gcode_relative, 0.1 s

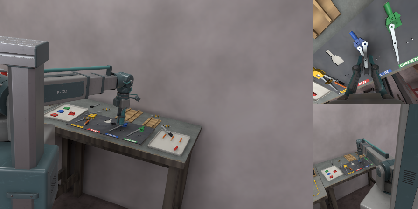R 542 -378 53, 0 0 -100, -84 -54 0, 10. Base. Camera -797 -334 607, 94 -16 -31, -12 -98 13

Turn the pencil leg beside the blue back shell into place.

G91 G1 X-3.5 Y-2.1 Z-1.1 A0.0 B0.1 C7.2 S7.2
